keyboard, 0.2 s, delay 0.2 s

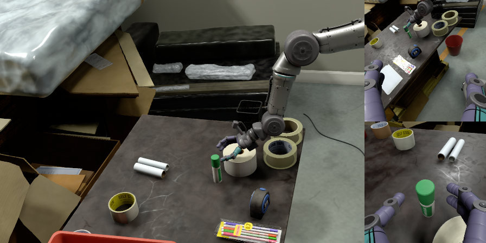R 6 820 993, -88 47 -6, -7 0 100, 45, tips 0 -28 96, 8 28 97, -8 28 97. L 337 630 636, -45 48 75, 88 36 30, 83, tips 0 50 96, 8 -49 97, -8 -49 97. Camera 925, -8 57 82, 99 14 0

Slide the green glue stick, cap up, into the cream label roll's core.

R> a5 f7 x12 thumb 0 3 0 index 0 -2 0 middle 0 -2 0
